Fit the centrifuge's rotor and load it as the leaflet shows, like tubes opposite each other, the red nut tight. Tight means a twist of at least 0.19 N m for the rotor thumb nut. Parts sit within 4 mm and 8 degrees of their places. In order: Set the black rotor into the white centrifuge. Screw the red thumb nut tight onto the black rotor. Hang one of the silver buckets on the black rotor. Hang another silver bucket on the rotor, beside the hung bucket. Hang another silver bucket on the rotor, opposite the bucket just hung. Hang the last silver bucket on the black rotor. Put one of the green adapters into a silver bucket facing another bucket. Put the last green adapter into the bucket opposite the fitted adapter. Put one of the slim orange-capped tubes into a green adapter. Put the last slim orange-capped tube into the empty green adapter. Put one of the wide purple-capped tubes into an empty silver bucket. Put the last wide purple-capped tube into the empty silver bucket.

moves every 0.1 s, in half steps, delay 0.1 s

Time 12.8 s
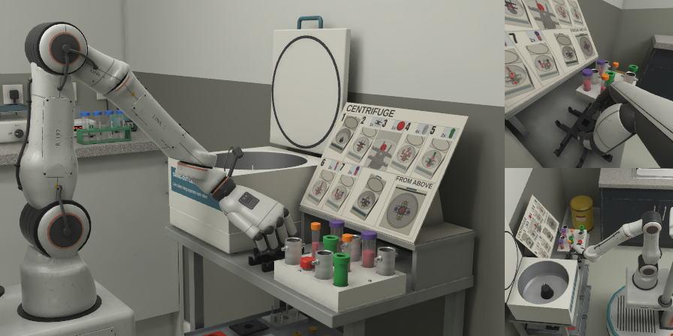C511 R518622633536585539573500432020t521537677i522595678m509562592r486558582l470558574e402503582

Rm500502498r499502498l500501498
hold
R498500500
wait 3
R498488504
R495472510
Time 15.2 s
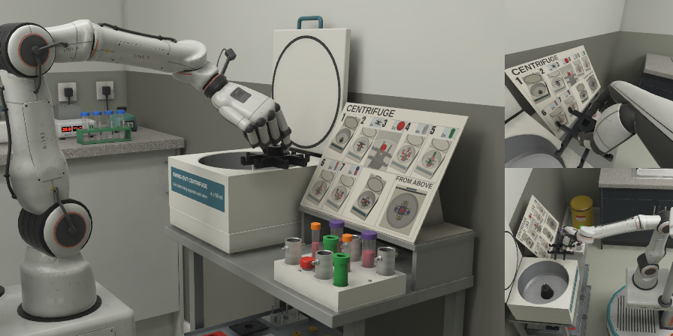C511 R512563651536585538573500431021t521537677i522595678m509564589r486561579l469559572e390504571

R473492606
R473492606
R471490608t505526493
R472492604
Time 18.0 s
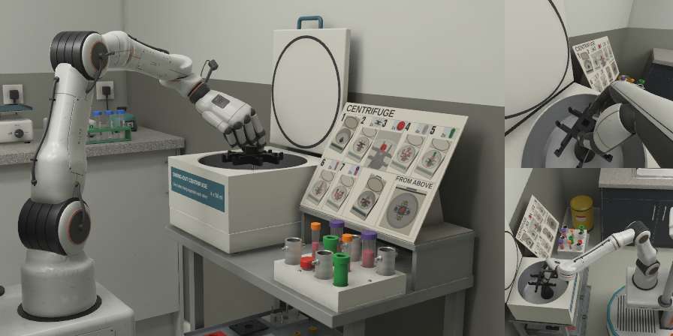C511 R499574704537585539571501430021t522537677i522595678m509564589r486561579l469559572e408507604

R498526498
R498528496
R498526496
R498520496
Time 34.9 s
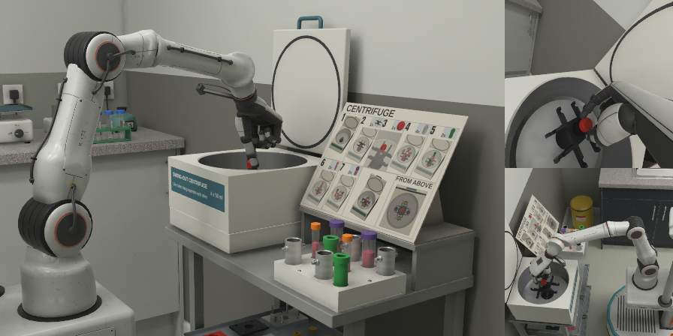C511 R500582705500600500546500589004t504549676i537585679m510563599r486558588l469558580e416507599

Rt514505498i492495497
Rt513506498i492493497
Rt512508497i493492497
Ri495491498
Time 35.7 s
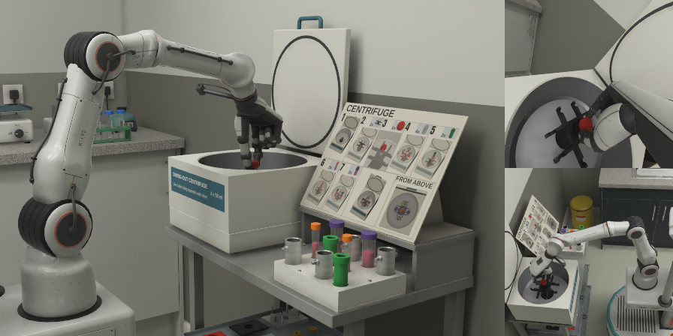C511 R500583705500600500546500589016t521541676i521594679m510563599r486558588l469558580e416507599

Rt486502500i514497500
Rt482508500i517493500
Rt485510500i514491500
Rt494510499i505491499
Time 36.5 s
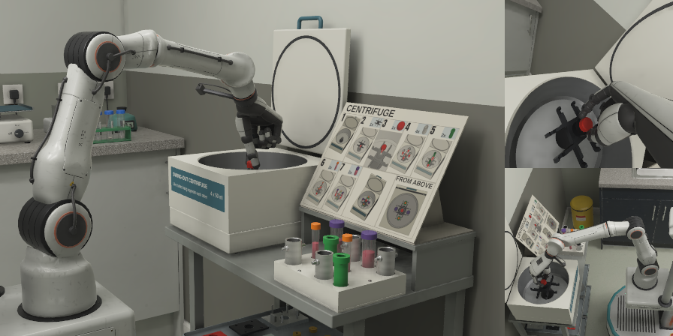C511 R500583705500600500546500589000t502551676i540583678m510563599r486558588l469558580e416507599

Rt509504500i495496499
Rt510504499i493496498
Rt511504499i492496498
Rt512504498i492496497
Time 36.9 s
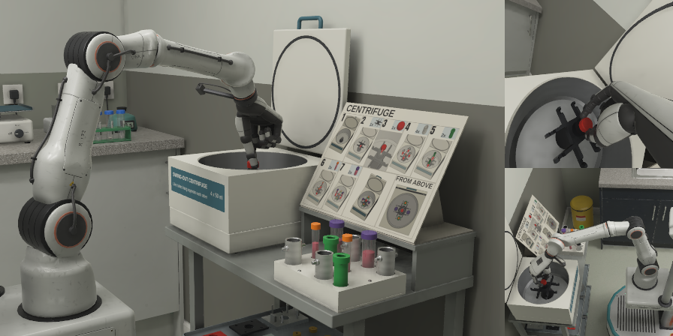C511 R500582705500600500546500589005t506548676i536586679m510563599r486558588l469558580e416507599

Rt513506498i493495498
Rt512507498i493493498
Rt510508498i494492498
Rt505499499i496500499
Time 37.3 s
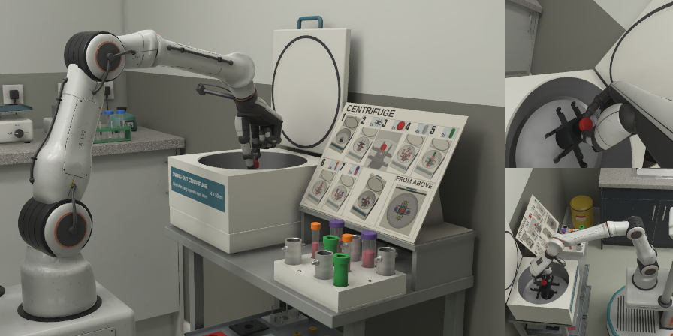C511 R500583705500600500546500589012t516544677i526591679m510563599r486558588l469558580e416508599

Rt503497499i499503499
Rt501496500i500504500
Rt497497500i504503500
Rt489500500i511499500
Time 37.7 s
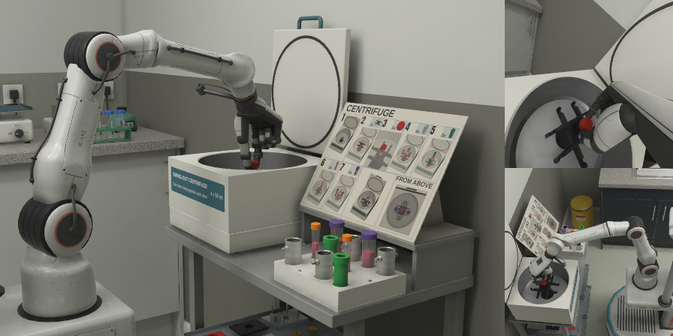C511 R500583705500600500546500589018t521540676i522595678m510563599r486558588l469558580e416507599

Rt482505500i516494500
Rt483509500i516491500
Rt490510500i508491500
Rt500510499i501492499
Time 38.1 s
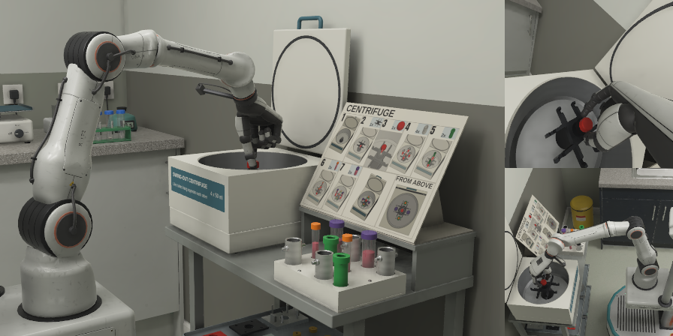C511 R500582705500600500546500589011t503544676i539590678m510563599r486558588l469558580e416507599

Rt506510499i495491498
Rt508509499i495491498
Rt508505500i496494499
Rt509504500i496495499
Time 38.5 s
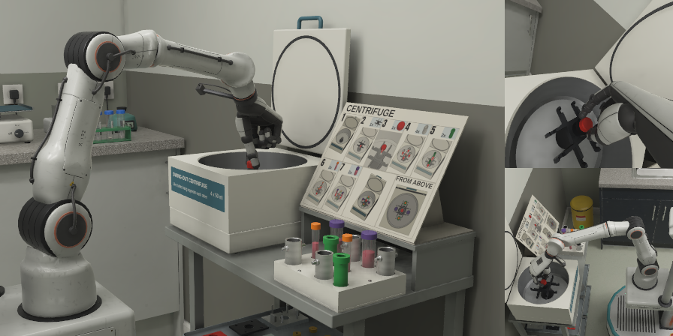C511 R500583705500600500546500589000t502552676i540583678m510563599r486558588l469558580e416507599

Rt510503499i494496498
Rt511503499i492497498
Rt513504498i492496497
Rt513505498i491495497
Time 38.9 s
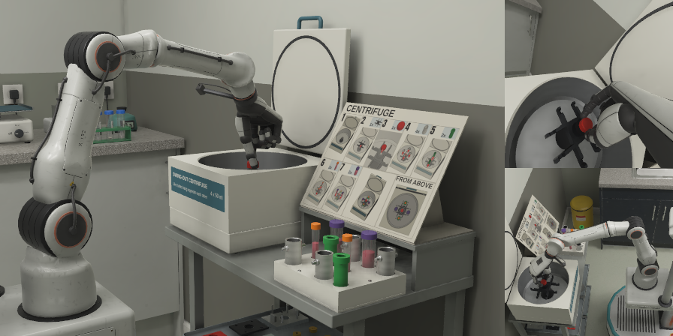C511 R500582705500600500546500589006t506548676i535587679m510563599r486558588l469558580e416507599

Rt513507498i492494498
Rt512508498i494492498
Ri496491498
Rt504498499i498501499
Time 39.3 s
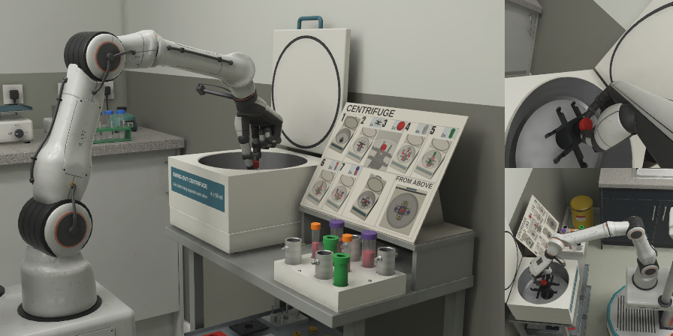C511 R500582705500600500546500589013t518543677i524592679m510563599r486558588l469558580e416507599

Rt501496499i499503499
Rt499496500i502503500
Rt492498500i508500500
Rt484503500i514496500
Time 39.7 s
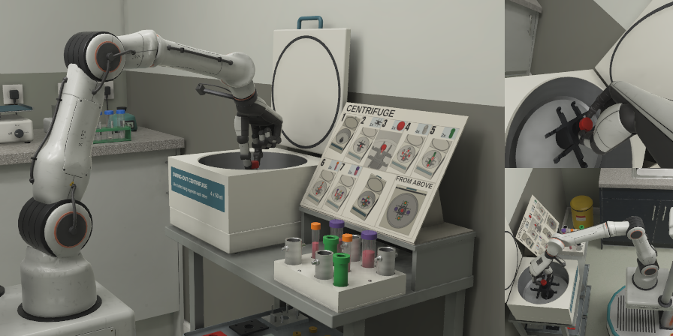C511 R500583705500600500546500589019t520539676i523596678m510563599r486558588l469558580e416507599

Rt482509500i517492500
Rt487510500i512491500
Rt496510500i504492499
Rt504509499i497491498
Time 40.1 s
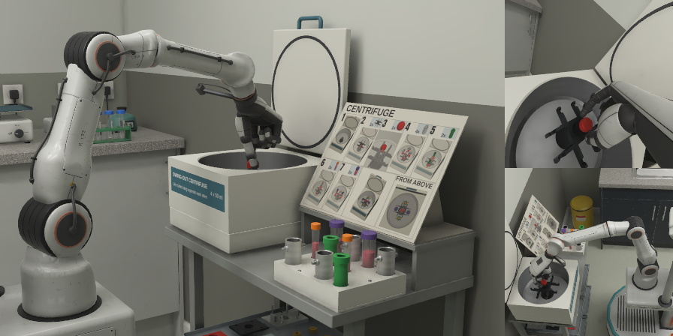C511 R500582705500600500546500589008t501546676i541588679m510563599r486558588l469558580e416507599

Rt507509499i494491498
Rt508506500i495493499
Rt508505500i495494499
Rt510504499i495495498
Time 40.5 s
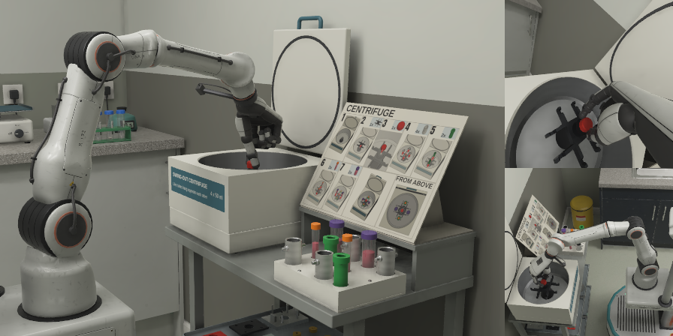C511 R500582705500600500546500589001t502551676i539584678m510563599r486558588l469558580e416507599

Rt511504498i493496497
Rt512504498i492496497
Rt513506498i491495497
Rt513507498i492493498
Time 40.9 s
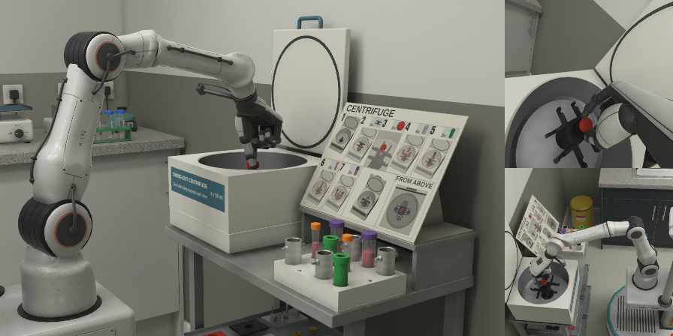C511 R500583705500600500546500589009t508546676i533589679m510563599r486558588l469558580e416508599

Rt512508498i494492498
Rt509509498i495491498
Rt504499499i497500499
Rt502496499i499503499
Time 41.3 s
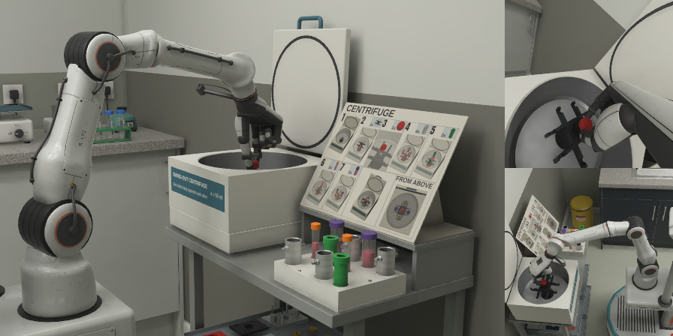C511 R500583705500600500546500589013t520543677i522592679m510563599r486558588l469558580e416507599

R498498498t500495500i500504500
Rt495497500i505502500
Rt487501500i512498500
Rt482507500i517493500
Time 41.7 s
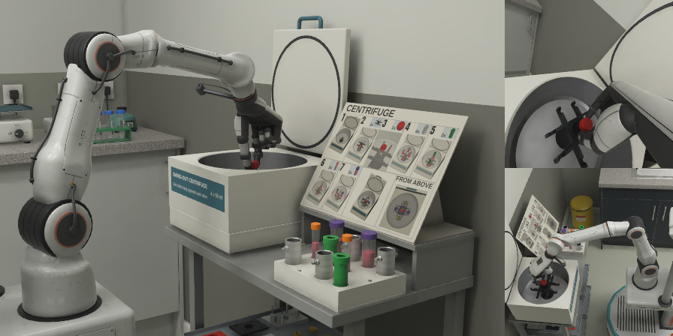C511 R500583705500600500546500589019t518539676i525595678m510563599r486558588l469558580e416508599

Rt484510500i515491500
Rt492510500i507492500
Rt501509500i499492499
Rt507510499i495491498
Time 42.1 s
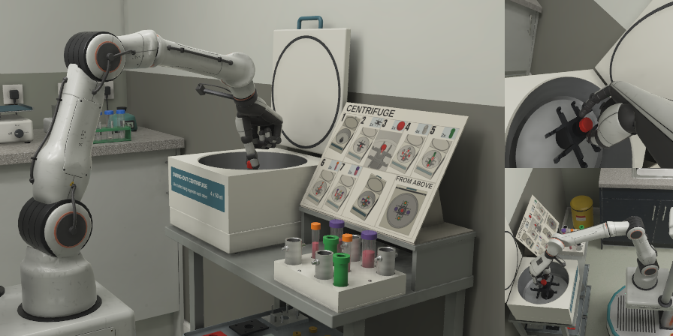C511 R500583705500600500546500589005t500548676i542586678m510563599r486558588l469558580e416508599

Rt509506500i495493499
Ri496495499
Rt509504499i496496498
Rt510504499i495496498
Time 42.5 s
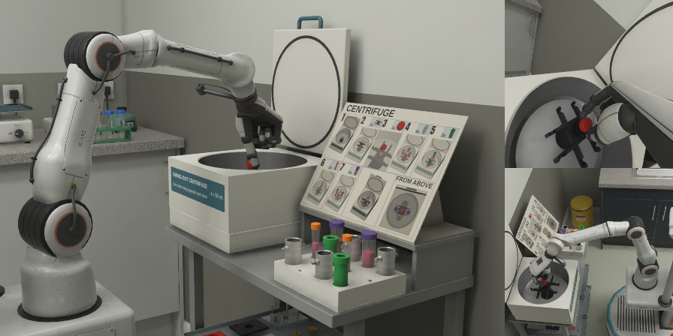C511 R500583705500600500546500589001t503551677i538584679m510563599r486558588l469558580e416508599

Rt511503498i493496497
Rt512504498i491496497
Rt513505498i491495498
Rt513507498i493494498
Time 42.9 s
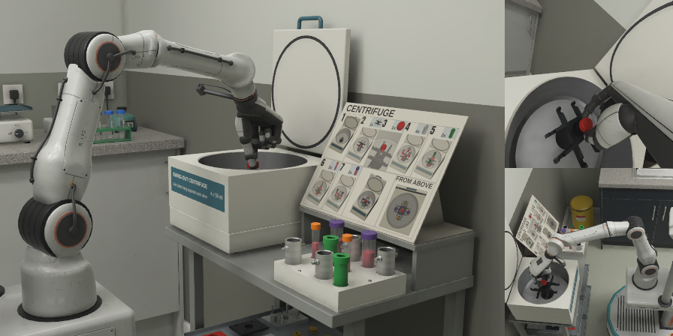C511 R500583705500600500546500589010t511545676i530589678m510563599r486558588l469558580e417508599

Rt511508498i495492498
Rt506500500i496500500
Rt503497500i498502500
Rt501495499i499504499
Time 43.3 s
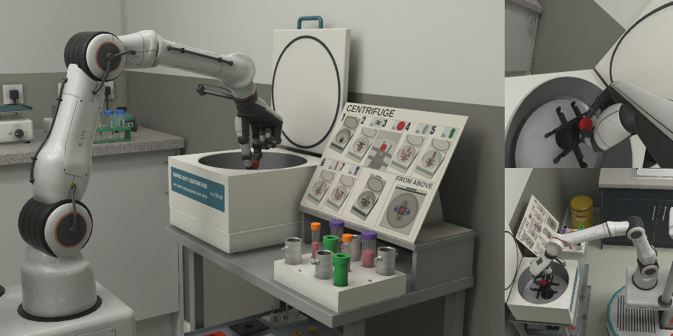C511 R500583705500600500546500589014t520543677i522593679m510563599r486558588l469558580e416507599

Rt498497499i502503499
Rt491500500i509500500
Rt484505500i516495500
Rt482509500i517491500
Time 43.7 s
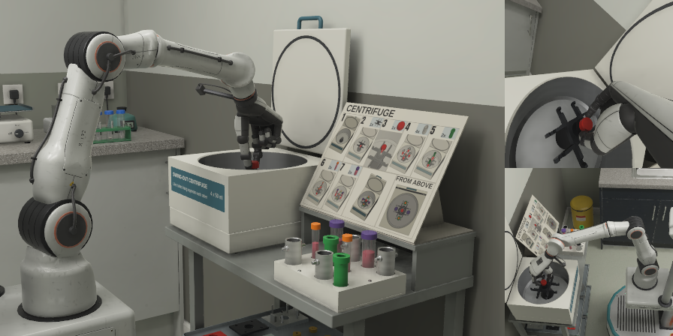C511 R500583705500600500546500589018t514540676i529595678m510563599r486558588l469558580e416508599

Rt488509500i510491500
Rt498509500i502492500
Rt506510499i496491498
Rt508509499i495491498
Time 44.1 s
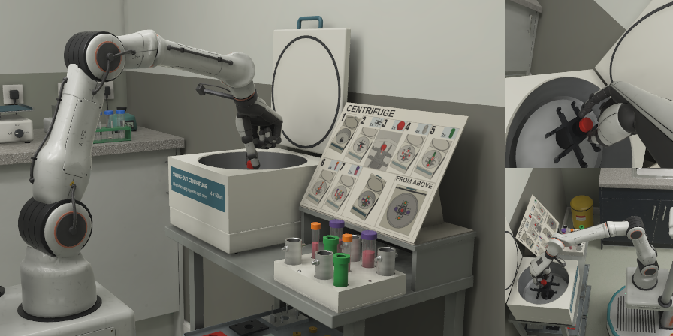C511 R500583705500600500546500589003t500550676i542585678m510563599r486558588l469558580e416508599

Rt508505500i495494499
Rt508504500i495495498
Rt510504500i495496498
Rt511504499i493496498
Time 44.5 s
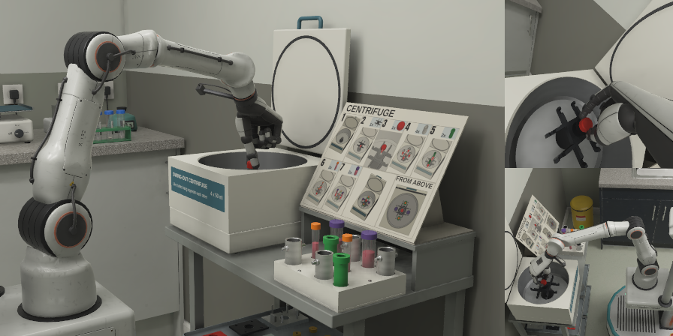C511 R500583705500600500546500589002t503550676i538584679m510563599r486558588l469558580e416507599

Rt512504498i492496497
Rt513504498i491495497
Rt513506498i492494498
Rt512508498i493492498
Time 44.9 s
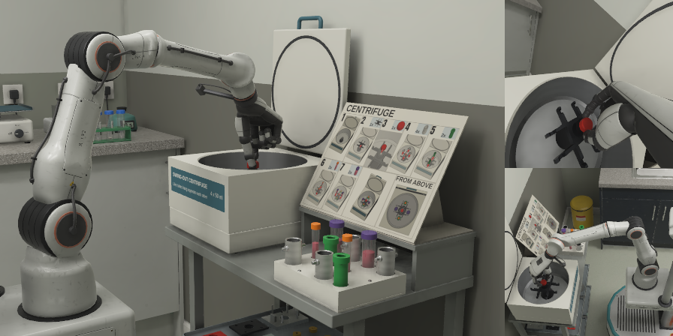C511 R500583705500600500546500589011t511545676i530590678m510563599r486558588l469558580e417508599

Rt510509498
Rt504500499i497500499
Rt502497499i500503499
Rt500497499
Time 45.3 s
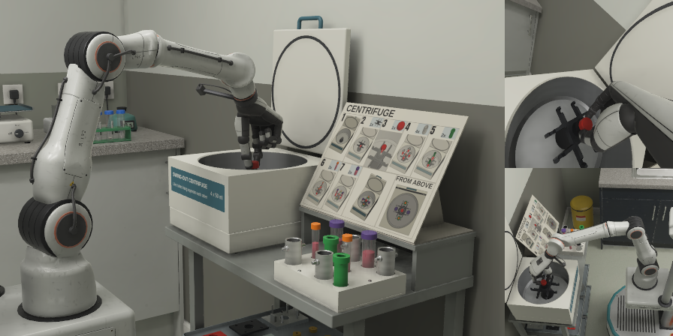C511 R500583705500600500546500589015t521542677i522593679m510563599r486558588l469558580e417508599

Rt494498500i506501500
Rt486502500i513497500
Rt482508500i517493500
Rt485510500i514491500
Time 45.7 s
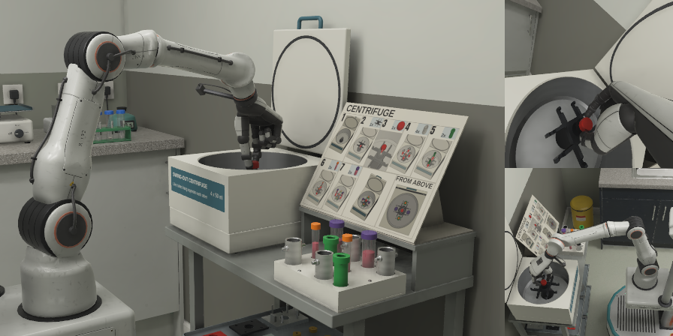C511 R500583705500600500546500589017t510541676i532594678m510563599r486558588l469558580e416508599

Rt494509500i505491500
Rt503509500i498491499
Rt508510499i495490498
Rt509506500i496494499
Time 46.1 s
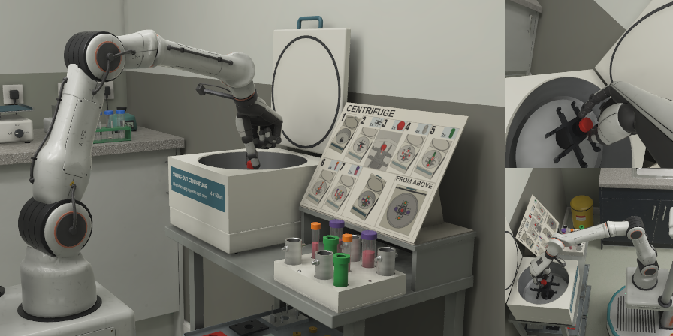C511 R500583705500600500546500589002t501550676i541584678m510563599r486558588l469558580e416508599

Ri495495498
Rt509505499
Rt510504499i493496498
Rt512504498i493496498
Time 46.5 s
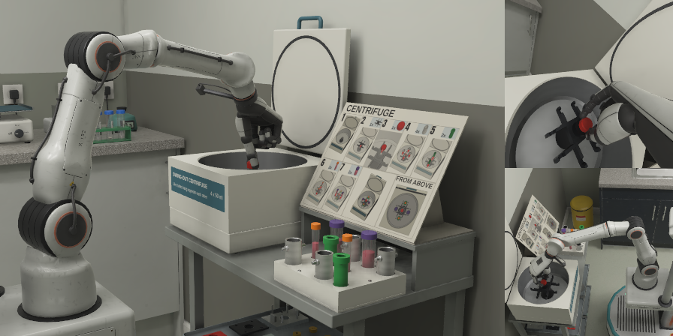C511 R500583705500600500546500589003t504549677i538585679m510563599r486558588l469558580e416508599

Rt513505498i492496497
Rt513506497i492494497
Rt512507498i493493498
Rt510508498i494492498
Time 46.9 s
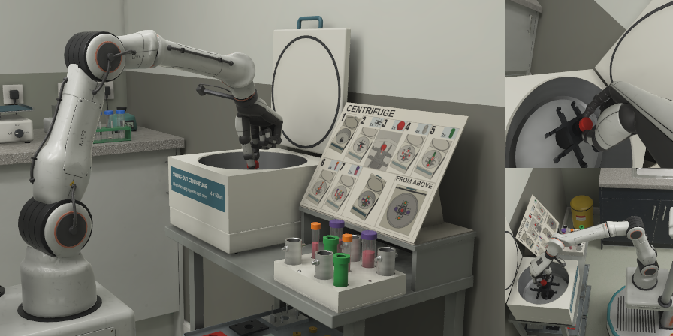C511 R500583705500600500546500589011t514545676i528590678m510563599r486558588l469558580e417508599

Rt505499500i496500500
Rt502497500i498503500
Rt501495500i500504500
Rt497497500i504503500
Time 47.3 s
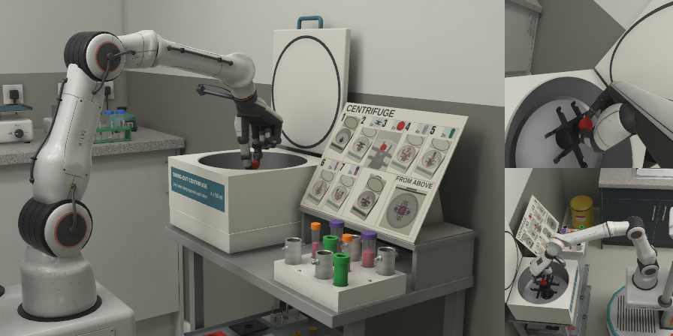C511 R500583705500600500546500589015t521542676i522593679m510563599r486558588l469558580e416507599

Rt489500500i511499500
Rt482506500i516494500
Rt483510499i516491499
Rt491510499i509491499
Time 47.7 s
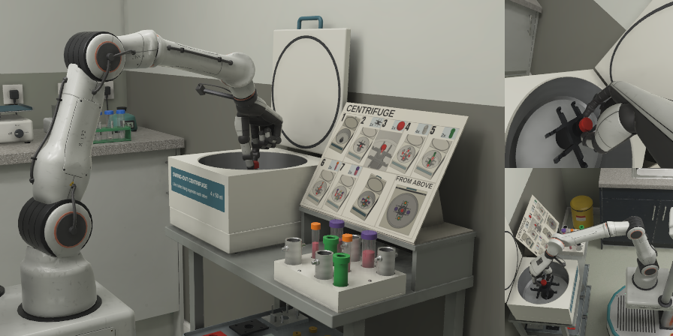C511 R500583705500600500546500589016t510541677i534593679m510563599r486558588l469558580e416508599

Rt500509499i501492499
Rt506509500i495491499
Rt507509499i494491498
Rt508505500i496495499
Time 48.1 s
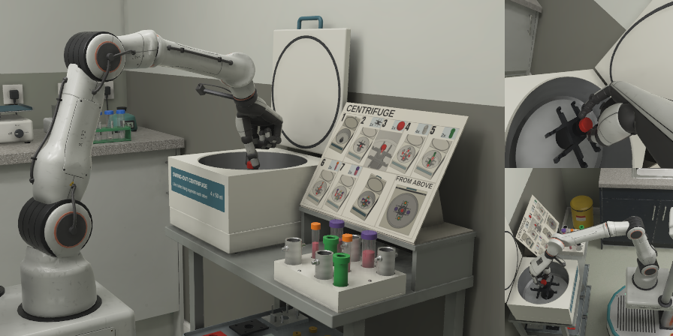C511 R500583705500600500546500589001t502551676i540583678m510563599r486558588l469558580e416508599

Ri495496498
Rt510504499i495497498
Rt511504499i493497498
Rt512504498i492496498
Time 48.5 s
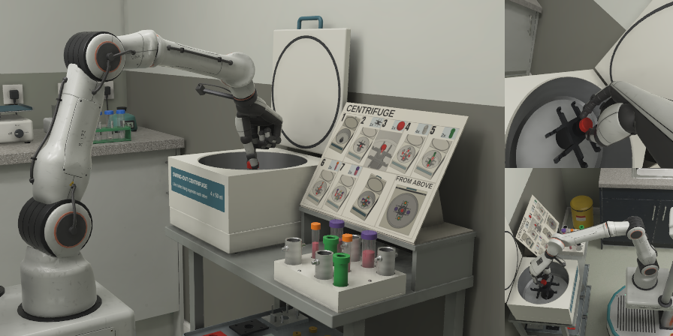C511 R500583705500600500546500589004t505549676i537585678m510563599r486558588l469558580e416508599

Rt513505498i491495498
Rt513506498i492494498
Rt511508498i494493498
R498498496t509509498
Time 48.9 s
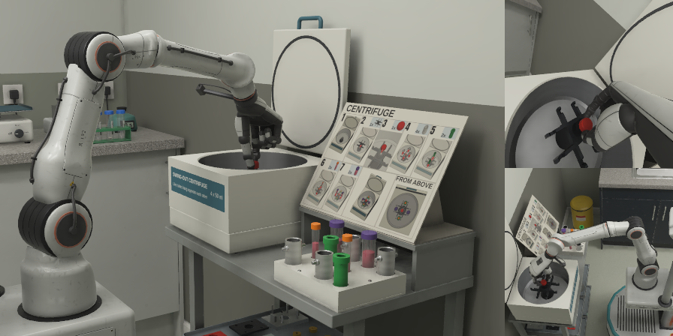C511 R500583705500600500546500589012t515544676i526591679m510563599r486558588l469558580e416508599

Rt504499499i498501499
Rt502496499i499504499
Rt499496499i501503499
Rt492498500i508501500
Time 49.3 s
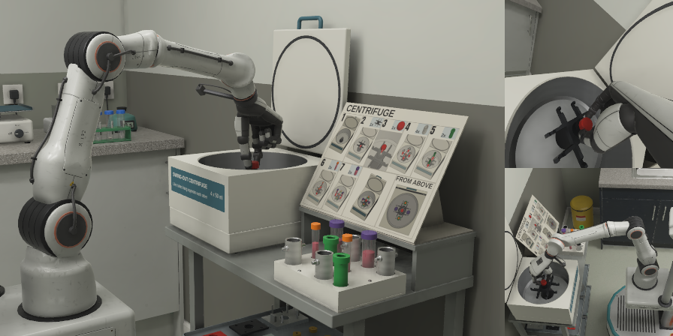C511 R500583705500600500546500589017t522541676i522595678m510563599r486558588l469558580e416507599

Rt484503500i514496500
Rt482508500i517492500
Rt487510500i512491500
Rt496510500i504492500
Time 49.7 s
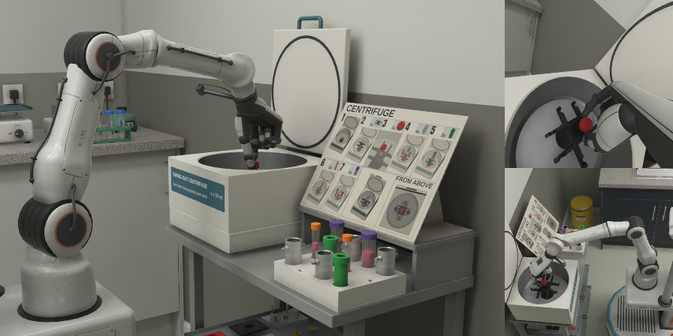C511 R500583705500600500546500589013t506543676i537591678m510563599r486558588l469558580e416507599

Rt504510500i497491499
Rt507509499i494490498
Rt508505500i495493498
Rt508504500i495494498
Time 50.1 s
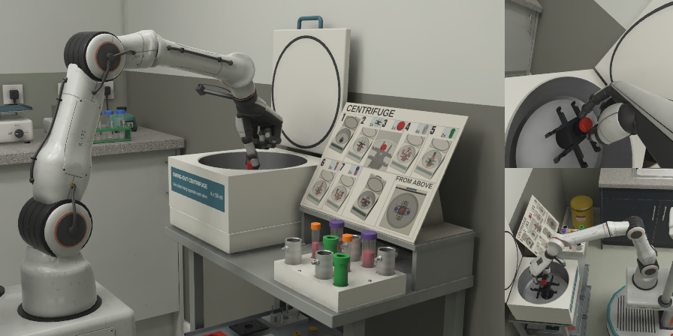C511 R500583705500600500546500589001t502552676i540583678m510563599r486558588l469558580e416507599

Rt510504500i495495498
Rt511504499i493496498
Rt512504498i492496497
Rt513504498i491495497
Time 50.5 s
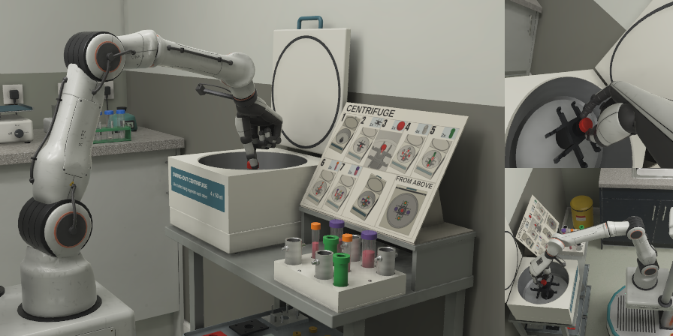C511 R500583705500600500546500589007t506547677i535588679m510563599r486558588l469558580e416507599

Rt514506498i492493497
Rt512508498i493492498
Rt510509498i495491498
Rt504500499i497499499
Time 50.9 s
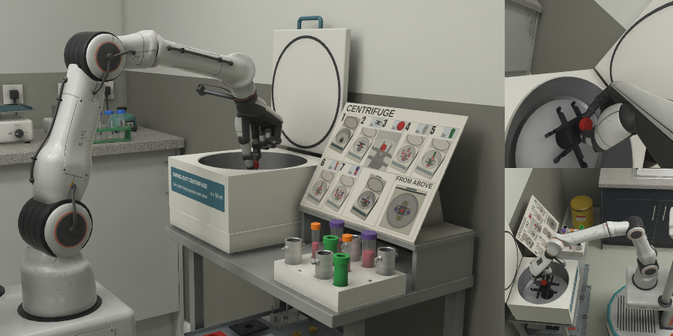C511 R500583705500600500546500589013t518543677i525592679m510563599r486558588l469558580e417508599

Rt501496499i499502499
Rt500496499i500503499
Rt495497500i505502500
Rt487501500i512498500
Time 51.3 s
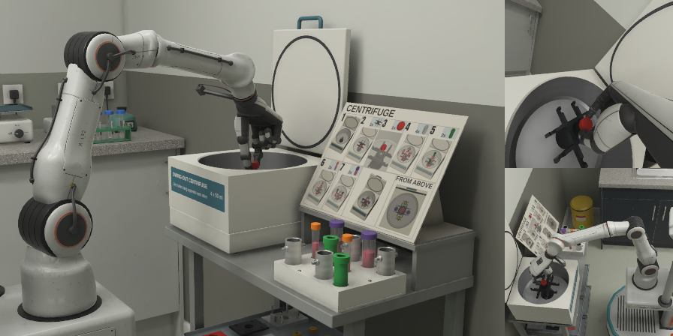C511 R500583705500600500546500589018t521540676i522595678m510563599r486558588l469558580e416507599

Rt482507500i517494500
Rt484510500i515491500
Rt493510500i507491500
Rt501509500i499491499
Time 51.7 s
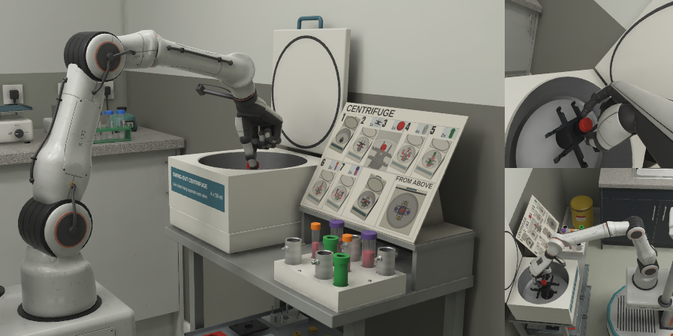C511 R500583705500600500546500589008t501547676i542588678m510563599r486558588l469558580e416507599

Rt507509499i495491498
Rt508506500i495494499
Rt508505500
Rt509504499i496495498
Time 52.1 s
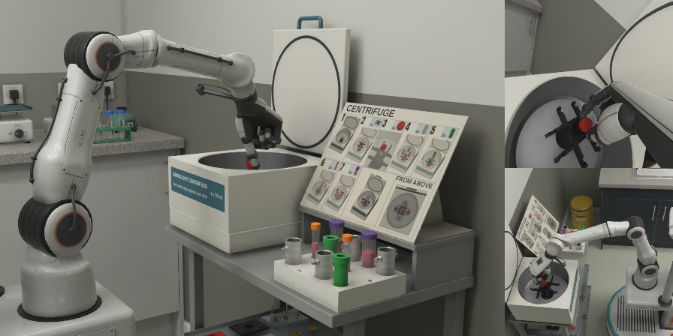C511 R500583705500600500546500589001t503551676i539583678m510563599r486558588l469558580e416507599

Rt510504499i495496498
Rt511504498i493496497
Rt512504498i491496497
Rt513505498i491495498
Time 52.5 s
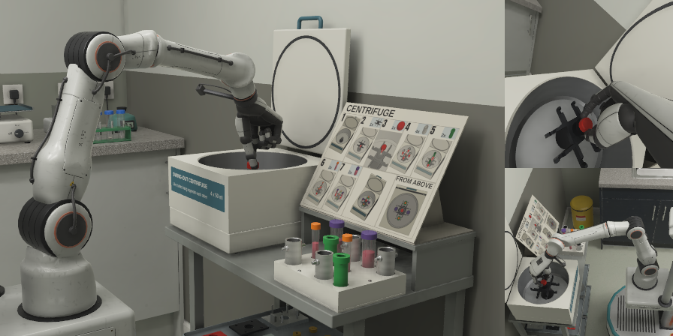C511 R500583705500600500546500589006t507548676i535587678m510563599r486558588l469558580e416508599

Rt512506498i492494498
Rt510508498i494492498
Rt505500500i496500500
Rt503497500i498502500
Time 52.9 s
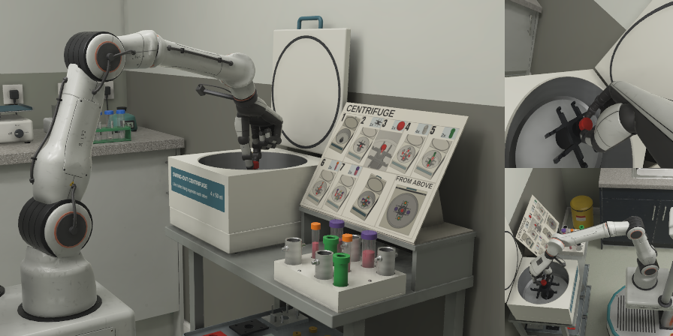C511 R500583705500600500546500589012t519544676i523591678m510563599r486558588l469558580e416507599

Rt502495500i500504500
Rt498497499i502503499
Rt490500500i509500500
Rt483505500i515495500
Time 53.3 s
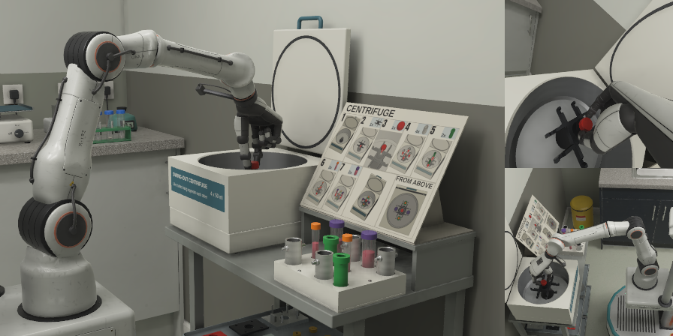C511 R500583705500600500546500589019t521539676i522595678m510563599r486558588l469558580e416507599

Rt482509500i517491500
Rt489510499i511491499
Rt498509499i502492499
Rt505509500i496491499
